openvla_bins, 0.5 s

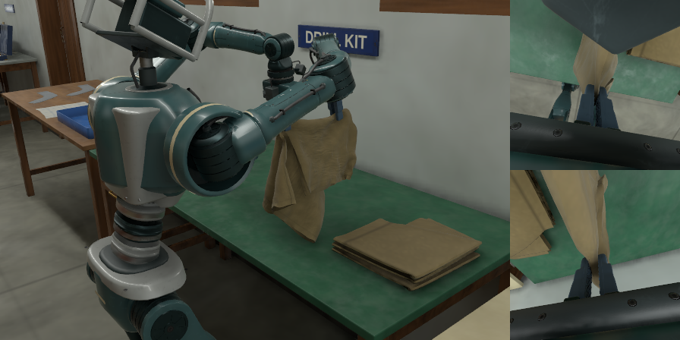R 235 -159 1488, 23 81 53, -60 -32 73, 11. L 80 -119 1380, 10 91 39, 59 27 -76, 5. Base. Camera 1519, -4 -94 -35

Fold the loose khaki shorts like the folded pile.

148 125 144 148 133 113 14 149 125 144 128 128 128 0 128 128 128
